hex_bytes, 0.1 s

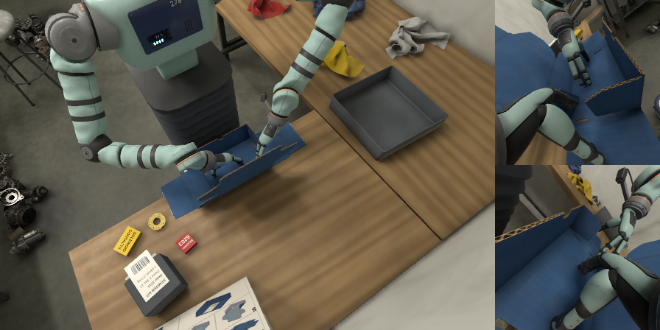R -123 857 418, 6 100 -7, 90 -3 43, 81, tips 12 -9 102, 18 90 104, 3 90 105. L 11 832 488, -2 100 4, 52 -2 86, 81, tips 12 10 103, 18 -87 105, 3 -88 105. Base. Camera 1710, -6 89 45, 100 6 0

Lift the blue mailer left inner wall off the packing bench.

7FD7FA8018008008001EB8008008008008008008008008007EC7978177FB7F8800005800800800800800800800800800800800800
